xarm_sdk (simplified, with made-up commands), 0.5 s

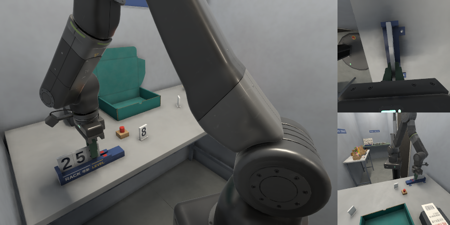R 418 317 55, 0 0 -100, 90 43 0, 7. Camera -111 239 448, 85 -28 -45, -29 -96 4
arm.set_servo_cartesian([418.1, 317.5, 55.1, -180.0, 0.2, 115.2])
arm.set_gripper_position(55)

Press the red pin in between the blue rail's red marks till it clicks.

arm.set_servo_cartesian([417.3, 318.7, 58.9, -179.9, 0.2, 115.1])
arm.set_gripper_position(318)
